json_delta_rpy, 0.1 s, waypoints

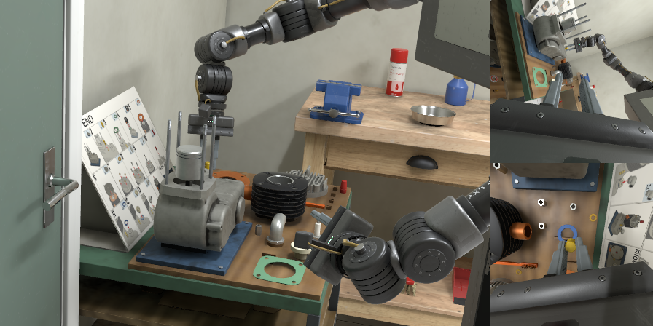R 499 -450 916, 8 22 -97, 96 -29 1, 15. L 536 224 1031, 1 -100 -9, -53 -8 84, 30. Base. Camera 1111 1360 1542, -35 -89 -31, -94 34 8

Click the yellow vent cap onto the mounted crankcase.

{"right": {"position": {"x": -0.9, "y": 85.4, "z": 60.0}, "rotation": {"roll": 0.6, "pitch": 0.3, "yaw": -0.2}, "grip": 0.00}, "left": {"position": {"x": 0.7, "y": 0.9, "z": -0.1}, "rotation": {"roll": 0.6, "pitch": 0.1, "yaw": 0.1}}, "base": {"forward": 0.1, "left": 0.0, "turn_left": 0.0}}
